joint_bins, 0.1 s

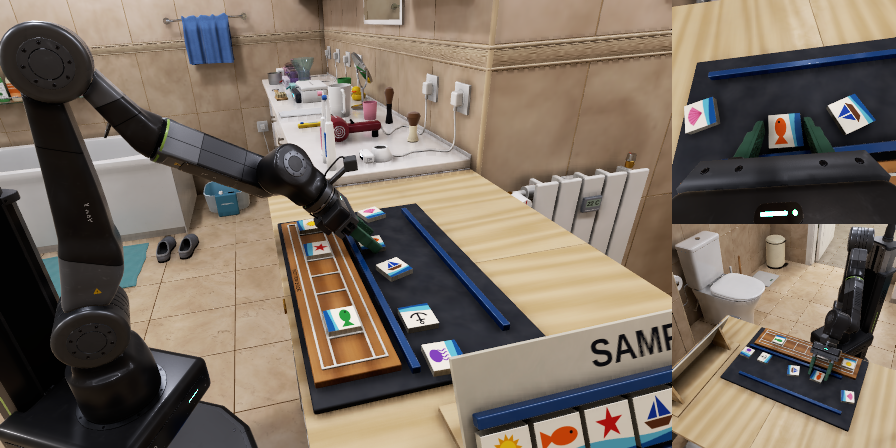R joints -43 16 106 -34 19 45, 505 280 29, 61 31 -73, 45 -89 0, 56. Torso joints 209. Base. Camera 663 -418 430, -28 85 -45, 96 28 -6

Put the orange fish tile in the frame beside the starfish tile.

128 128 128 128 128 127 86 128 128 128 128
